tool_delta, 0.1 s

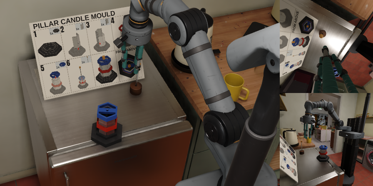R 37 1045 1210, -5 100 7, 100 5 -1, 41. Camera 1242, 4 70 71, 100 -6 0

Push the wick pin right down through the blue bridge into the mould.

R542519503501503500500
